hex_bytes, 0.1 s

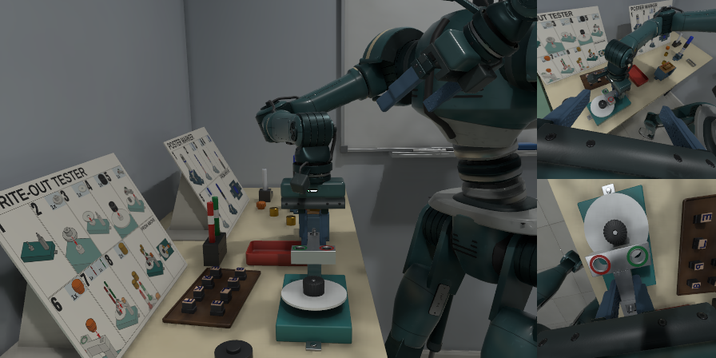R 74 289 787, 0 100 0, -99 0 11, 21. L 211 32 684, -54 61 59, 77 6 64, 110. Base. Camera 402, -1 20 98, 100 3 0

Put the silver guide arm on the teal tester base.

800800800800800800A9B800800800800800800000800800800
